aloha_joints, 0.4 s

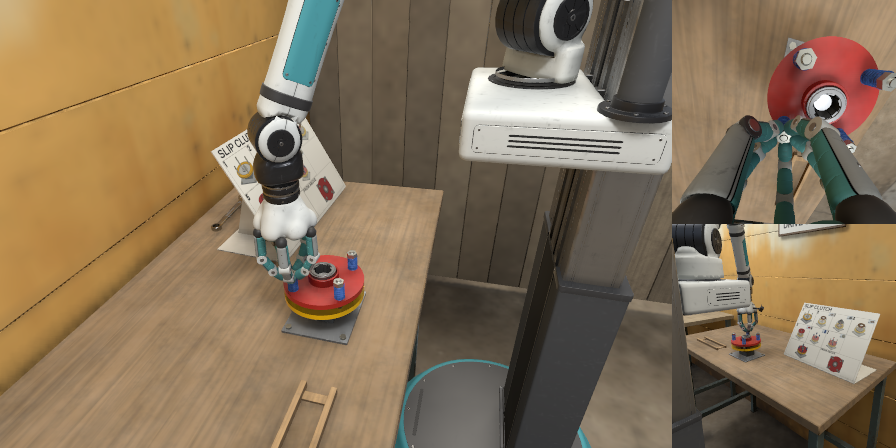R joints -39 45 111 0 24 -101, 430 304 129, 0 0 -100, -77 64 0, 14, tips 0 -15 147, 13 -5 147, 9 11 147, -8 14 147, -16 -5 147. Torso joints 893. Base. Camera 146 864 591, 28 -81 -51, -95 -30 -4
[-0.685, 0.779, 1.941, 0.004, 0.423, -1.766, 0.09, 0.000, -0.015, 0.147, 0.013, -0.005, 0.147, 0.009, 0.011, 0.147, -0.008, 0.014, 0.147, -0.016, -0.005, 0.147, 0.893, 0.000, 0.000, 0.000]

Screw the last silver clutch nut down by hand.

[-0.683, 0.780, 1.938, 0.010, 0.425, -0.932, 0.00, 0.000, -0.011, 0.145, 0.010, -0.003, 0.145, 0.007, 0.009, 0.145, -0.007, 0.008, 0.145, -0.011, -0.004, 0.145, 0.893, 0.000, 0.000, 0.000]
